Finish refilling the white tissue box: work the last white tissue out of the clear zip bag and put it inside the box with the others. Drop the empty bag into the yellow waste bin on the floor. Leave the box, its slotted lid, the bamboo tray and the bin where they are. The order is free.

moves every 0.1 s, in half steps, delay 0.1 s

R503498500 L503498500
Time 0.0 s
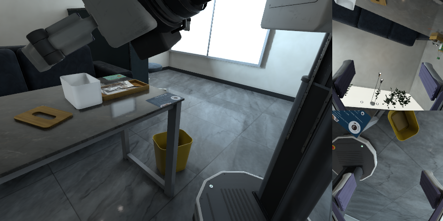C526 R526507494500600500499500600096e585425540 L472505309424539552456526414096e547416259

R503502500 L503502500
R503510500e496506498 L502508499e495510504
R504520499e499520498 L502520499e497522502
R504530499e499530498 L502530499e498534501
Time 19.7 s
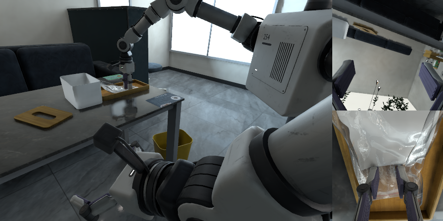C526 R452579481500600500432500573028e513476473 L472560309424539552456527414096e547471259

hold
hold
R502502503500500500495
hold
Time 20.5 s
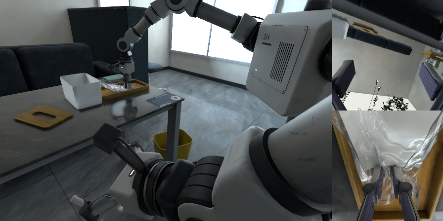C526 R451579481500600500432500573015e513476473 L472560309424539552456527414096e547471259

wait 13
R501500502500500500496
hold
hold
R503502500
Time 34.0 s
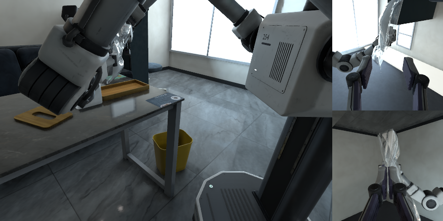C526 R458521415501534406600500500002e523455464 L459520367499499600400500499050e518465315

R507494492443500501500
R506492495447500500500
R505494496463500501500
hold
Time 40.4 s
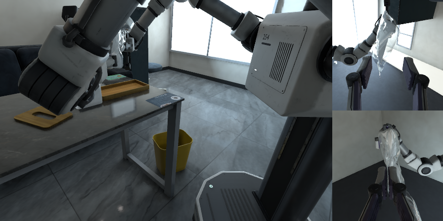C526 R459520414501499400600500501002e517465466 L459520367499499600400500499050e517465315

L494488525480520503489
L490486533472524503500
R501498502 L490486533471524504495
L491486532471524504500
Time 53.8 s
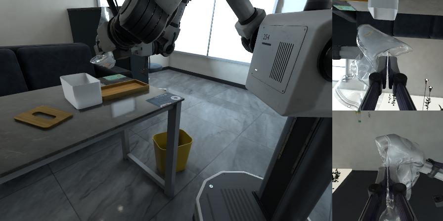C526 R458519401424500435565500424002e531447429 L456517379438536570426503433002e542438345

R508498507500500500527
R520500517500500500500
R533498528500500500511
R538496534500496500500
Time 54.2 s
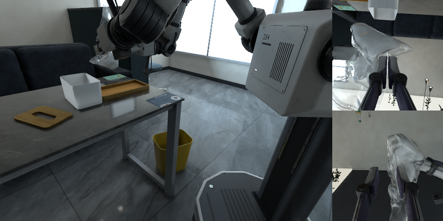C526 R460519403424500435565500424031e531447431 L456517379438536570426503433002e542438345

R531494537500488500500 L501498502500502500500
R516492541500472500500 L500500503504514502500
R501490542497458500500 L496500505511530504500
R494488545498448501500 L494502505514540505500
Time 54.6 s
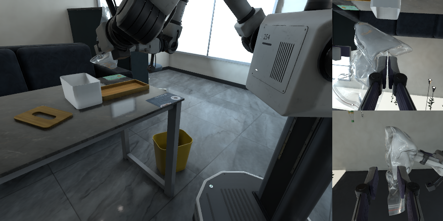C526 R465518412435499424576499435031e530445454 L455517379445533577420504440002e538440340

R490488540500448500500 L495502504514542505500
R486486528503450500500 L498500501512542506500
R481484512503452500500 L500498500515542506500
R474484495500456500500 L500498500515542506500
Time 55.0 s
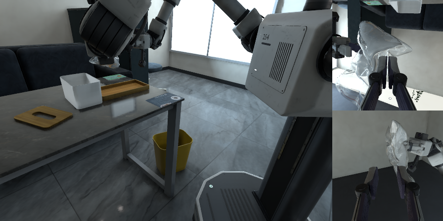C526 R461515417464499407593500464031e527451471 L454517380468524592406505466002e528448331

R468486481500458500500 L496500501515542506500
R469486476500458500500 L497502502514540505500
R472486476500460500500 L498500501514540505500
R484490485500476500500 L498498501515540506500
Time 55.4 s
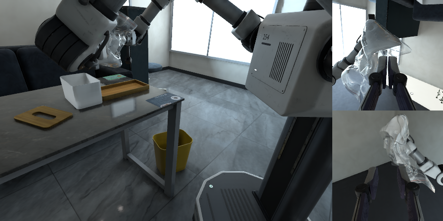C526 R455513414493500400600499493031e519461465 L453517381495515599400503494002e519461327

R495494494498490501500 L498498501515538506500
L501500502511526504500
hold
hold
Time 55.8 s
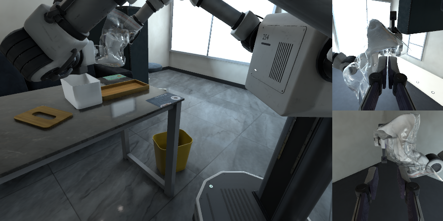C526 R454513413498500400600500498031e518463464 L452518381513509599401500513002e514471327

hold
hold
hold
R502498499
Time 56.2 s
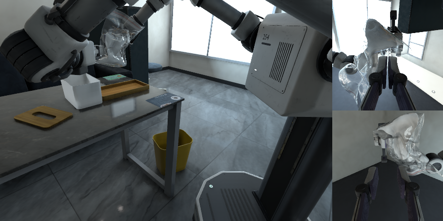C526 R454512413498499400600500498031e518463464 L452518381513508599401500513002e514471327

L504498499
hold
hold
R509506526511490514505 L498508511494504522500
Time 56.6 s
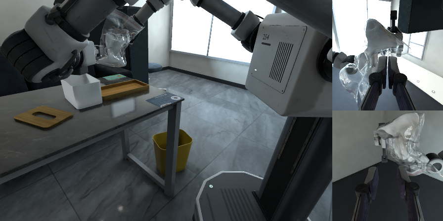C526 R454512413498499400600500498031e518463464 L453518381513508599401500513002e514471327

R516516551521478532508 L494518522489510546500
R519522568527470540500 L493522530487512560500
R517522570527468540503 L493522530487512560500
R517518562527468540500 L493522528489510558500
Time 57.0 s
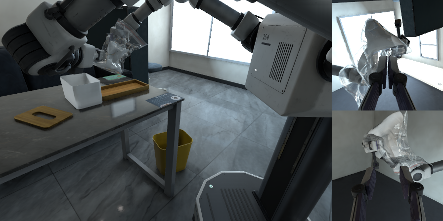C526 R456516424513516402596522516041e517466470 L451522386515521597408467521002e513473331

R518518557529468541500 L493524528487510560500
R516520548527470540500 L493524528487510560500
R516522541527470540503 L492522529487510560500
R517524532525472536500 L490520527486512558500
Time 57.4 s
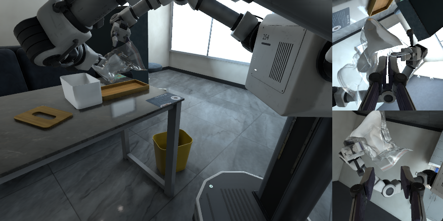C526 R459520434524536410584539537044e517467473 L449526391511532594426439530002e514472335

R518526527526472535500 L490522527487512560500
R520532523525472534500 L492524529487510560500
R520534517525474534500 L491526532489510558500
R518534514522474533500 L490528533487510560500
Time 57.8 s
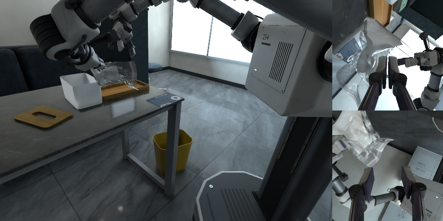C526 R462526440528556422564549559045e519464472 L446531397503543590459418541002e515471341

R516530511524474532500 L490530533488510557500
R516528508525474534500 L492534533488506544500
R516528508525474534500 L492536533490504530500
R516528508522476533500 L493542538494500515500
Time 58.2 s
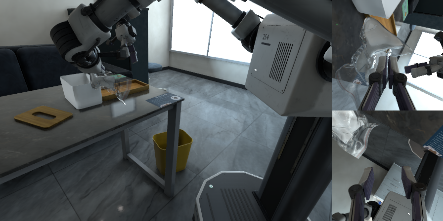C526 R465533442526574437541551576045e521459470 L444538405493550586491413549002e516471348

R514530509522476533500 L493548540495496506500
R514530509525474534500 L492554546496494501500
R514528509525474534500 L492556546497494500500
R513526508524476532500 L495556536497494500500
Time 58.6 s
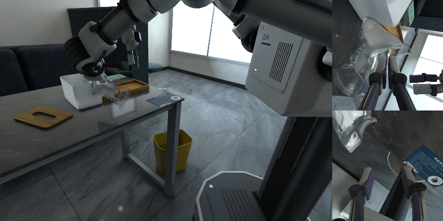C526 R467540444515588456512543590045e527450466 L442550415489553584493415553002e515480355

R513526508524476532500 L498552524494492499500
R513526508525474534500 L503548500493490500500
R514526509524474535500 L508544477492488499500
R514528509522474533500 L509540463493490498500
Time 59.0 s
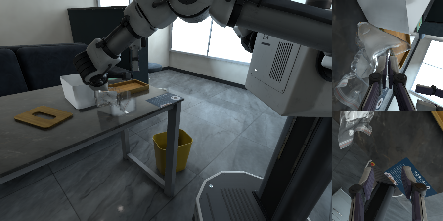C526 R469546446500596472487528595045e532444461 L441560416484557581490418556002e514484357

R513524508521478532500 L510536457494494499500
R508514504514486519500 L509534456497496500500
L511532454
L511532454
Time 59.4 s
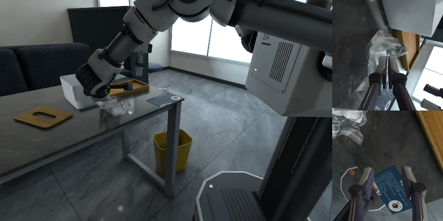C526 R471550448489598481474516595045e534441459 L443567408482558579487419557002e513485354

R502498499 L509530456
R502498499501500502500 L506518471
hold
hold
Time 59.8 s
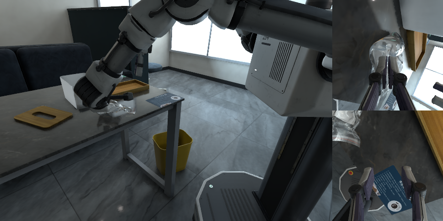C526 R471550448488598482474515595045e534441459 L444572402482558579487419557002e511486350

L504498499
hold
hold
hold
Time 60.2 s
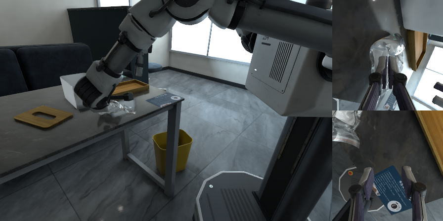C526 R471550448488598481474515595045e534441459 L444572402482559579487419557002e511486350

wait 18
L501498504500488500500
L500498507500476500500
L502500509500470500500
L503500508498470501500
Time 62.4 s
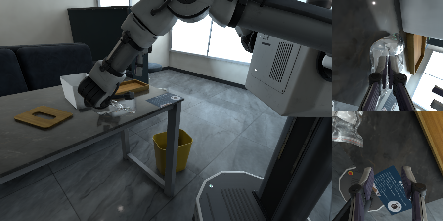C526 R471550448488598482474515595044e534441459 L443572403476558578482419556002e512484352

L503502508498468501500
L502498506500470500524
L506492498500480500500
R501500494 L510482487500492500525
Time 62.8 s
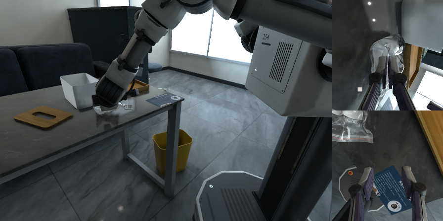C526 R471550448488598481474515595045e534441459 L444572404459559570470419550007e517479360

R494508475503498498500 L516472475
R485518454508498494500 L522464466500500500504
R478524441512496493500 L521456459500502500500
R476524438511496494500 L522452453503506500507
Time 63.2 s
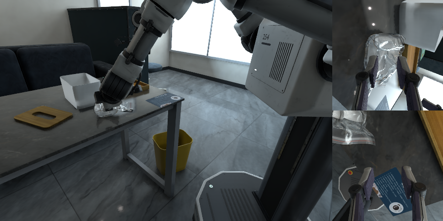C526 R469552442491598485473512596044e530445448 L447566399458559569470419550032e519471357

R477524440511496494500 L520452447507514502500
R478524441511496494500 L518450441511522504507
R478522441511496494500 L517450437512526503500
R478522441509496496500 L518446431512526503506
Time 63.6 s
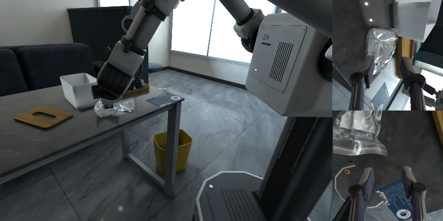C526 R464558430496600493471505595044e526453434 L450557389464554576476416549046e519464344

R478524441509498496500 L520446430512526503500
R479522446509498496500 L520446430514526505507
R486514465505498496500 L518446431514528505500
L516450435511526504500
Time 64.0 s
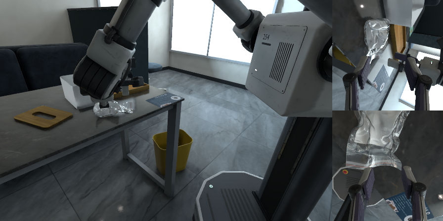C526 R459562419500600500469500595045e522461425 L454546375476546585487411544060e519461327

L513466458507518502500
hold
hold
hold
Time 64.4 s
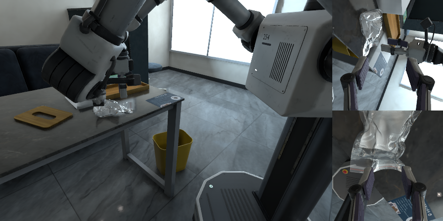C526 R459563418500600500469500595045e522461425 L455541368484542589492409541060e519461320

hold
R503498500
hold
L502496503
hold
